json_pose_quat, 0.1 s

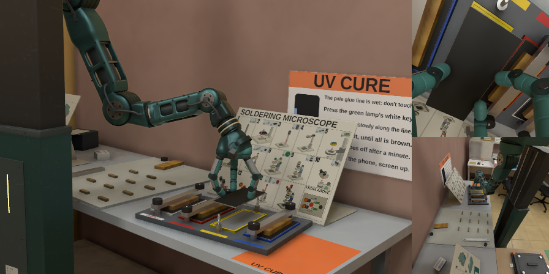R 149 -470 91, 2 0 -100, 9 100 0, 60, tips 0 -53 152, 27 15 150, -27 15 151. Base. Camera -1015 -1041 467, 86 48 -18, 49 -87 2
{"arm": {"position": [0.149, -0.470, 0.091], "rotation": [0.009, 0.044, 0.999, -0.002], "gripper": 0.060, "thumb": [0.000, -0.053, 0.152], "index": [0.027, 0.015, 0.150], "middle": [-0.027, 0.015, 0.151]}, "base": [0.000, 0.000, 0.000]}

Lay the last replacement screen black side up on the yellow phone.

{"arm": {"position": [0.139, -0.477, 0.088], "rotation": [0.000, 0.044, 0.999, 0.002], "gripper": 0.045, "thumb": [0.000, -0.032, 0.149], "index": [0.015, 0.008, 0.146], "middle": [-0.013, 0.008, 0.145]}}
